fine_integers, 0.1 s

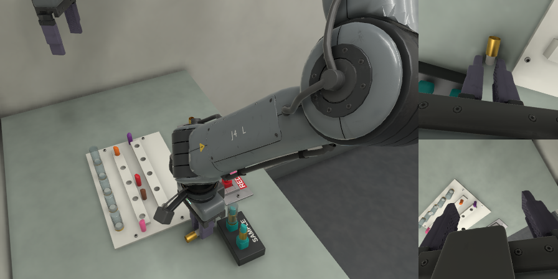R 534 22 264, 0 0 -100, 0 -100 0, 94. L 179 342 21, -1 -1 -100, 66 -75 0, 19. Base. Camera 108 760 668, 9 -72 -69, -99 -11 -1
53352,2186,26428,31413,0,-3,9400,17900,34203,2143,29376,10986,-116,1857,0,0,0

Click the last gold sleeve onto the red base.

53376,2205,26441,31415,0,0,9400,18980,35119,3494,28895,10823,-1838,2557,-1,-2,-1
